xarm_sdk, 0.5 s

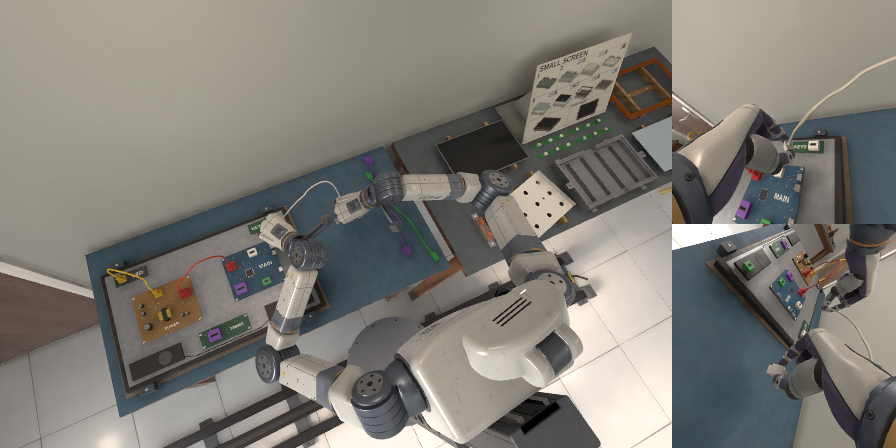R 531 20 129, 26 -7 -96, 9 100 -4, 5, tips 15 33 124, 15 61 125, 7 45 62, -10 43 56, -22 42 51. L 587 225 173, 33 -1 -94, -87 -40 -30, 4, tips 16 -34 124, 15 -62 125, 6 -45 63, -10 -42 56, -22 -42 51. Base. Camera 198 294 1166, 29 -21 -93, -49 -87 4
right.set_servo_cartesian([530.9, 19.8, 129.1, -177.4, 15.5, 175.7])
right.set_gripper_position(44)
right.move_thumb(14.9, 33.2, 123.7)
right.move_index(15.4, 61.4, 124.9)
right.move_middle(6.6, 44.9, 62.2)
right.move_ring(-9.9, 43.0, 56.1)
right.move_little(-21.8, 41.7, 50.8)
left.set_servo_cartesian([586.5, 224.9, 173.4, -162.3, -8.3, -68.0])
left.set_gripper_position(40)
left.move_thumb(15.6, -34.2, 123.8)
left.move_index(15.3, -62.4, 125.1)
left.move_middle(6.5, -45.0, 62.8)
left.move_ring(-10.0, -42.1, 56.0)
left.move_little(-22.0, -42.0, 50.7)
base.move(0.0, 0.0, 0.0)

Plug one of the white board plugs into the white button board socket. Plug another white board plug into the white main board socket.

right.set_servo_cartesian([606.0, 105.9, 130.9, -180.4, 31.4, 173.2])
right.set_gripper_position(0)
right.move_thumb(16.9, 51.9, 117.1)
right.move_index(18.6, 43.5, 118.0)
right.move_middle(6.6, 45.0, 62.2)
right.move_ring(-10.0, 43.2, 56.0)
right.move_little(-21.2, 40.9, 51.3)
left.set_servo_cartesian([554.0, 266.1, 147.8, -161.3, -21.6, -45.0])
left.set_gripper_position(0)
left.move_thumb(17.2, -51.6, 117.6)
left.move_index(18.4, -44.1, 118.8)
left.move_middle(6.5, -45.0, 62.7)
left.move_ring(-10.5, -41.6, 56.6)
left.move_little(-21.6, -42.0, 50.5)
base.move(0.0, 0.2, 0.0)
